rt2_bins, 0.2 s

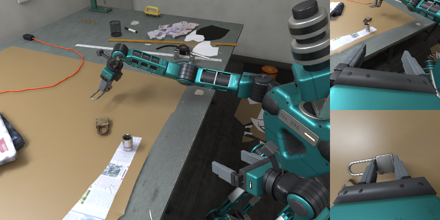R 584 -641 89, 33 -35 -88, -72 -70 0, 44. L 387 46 199, 15 -91 -39, -99 -11 -12, 94. Camera 731 385 720, -32 -72 -61, -92 40 1

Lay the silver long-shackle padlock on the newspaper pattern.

0 132 155 151 129 128 129 171 128 128 128 128 128 128 0
